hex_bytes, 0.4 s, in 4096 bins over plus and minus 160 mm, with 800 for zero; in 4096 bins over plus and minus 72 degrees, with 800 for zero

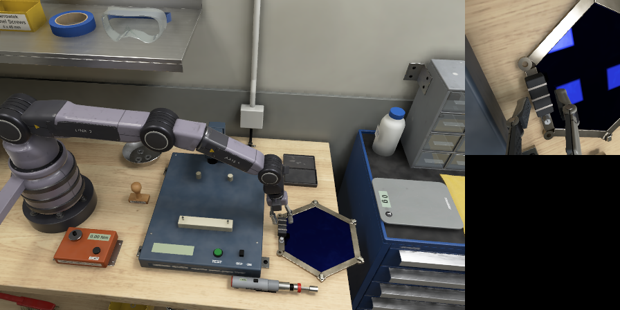R 141 837 618, 24 97 -3, 97 -24 -10, 32. Camera 887, 0 69 73, 100 0 0

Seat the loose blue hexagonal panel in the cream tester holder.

8087D18D08018027FAA81
